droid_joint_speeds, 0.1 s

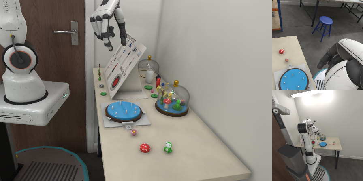R joints -29 -10 109 -72 124 111, 435 52 1066, 31 -5 -95, -47 -88 -11, 45, tips 22 20 176, 21 111 175, 9 61 105, -14 57 94, -31 55 85. Torso joints 407. Base. Camera 520 -749 1233, 2 91 -42, 100 3 9

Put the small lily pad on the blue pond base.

[-0.44, -0.12, 0.03, -0.10, 0.25, -0.27, 0.78, 0.006, 0.018, -0.048, 0.008, -0.027, -0.028, 0.000, 0.000, 0.000, 0.000, 0.000, 0.000, 0.000, 0.000, 0.000, 0.000, 0.000, 0.000, 0.00]
